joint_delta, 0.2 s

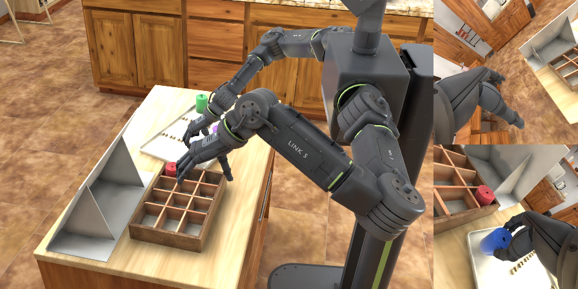R joints 62 53 -95 105 30 -46 64, 515 -193 849, 0 0 -100, 97 22 0, 40, tips 13 13 104, 20 66 105, 5 65 105, -8 33 51, -17 33 46. L joints 121 93 -93 120 85 -82 27, 422 400 1192, 0 0 -100, -100 0 0, 81, tips 13 10 103, 18 -89 104, 3 -90 105, -11 -90 102, -24 -88 86. Torso joints 780. Base. Camera 341 1166 1809, 6 -82 -57, -100 -9 1

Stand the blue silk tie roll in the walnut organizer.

R562514514554593433460486t500505499i500497500m500497500r500500498l500500499 B500500500
